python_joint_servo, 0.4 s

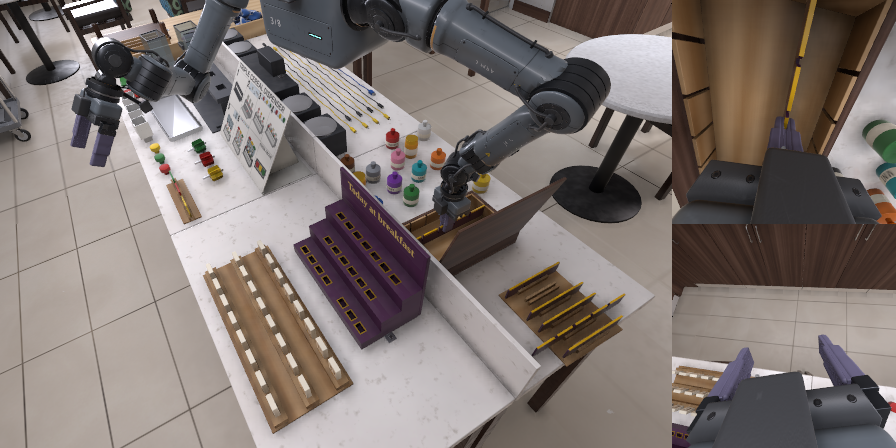R joints 30 20 -37 117 57 -101 -16, 571 -180 406, 65 0 -76, 0 -100 0, 94. L joints -21 79 -87 117 22 -35 59, -54 378 45, 0 0 -100, -29 -96 0, 3. Torso joints 675. Base. Camera 690 740 922, -45 -51 -73, -69 72 -6
right.servo_j([0.520, 0.348, -0.649, 2.034, 0.998, -1.759, -0.279])
right.gripper.move(0.094)
left.servo_j([-0.368, 1.381, -1.513, 2.045, 0.386, -0.618, 1.032])
left.gripper.move(0.003)
torso.move(0.675)
base.move(0.000, 0.000, 0.000)

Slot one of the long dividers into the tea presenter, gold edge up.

left.servo_j([-0.368, 1.378, -1.512, 2.042, 0.384, -0.619, 1.034])
left.gripper.move(0.024)
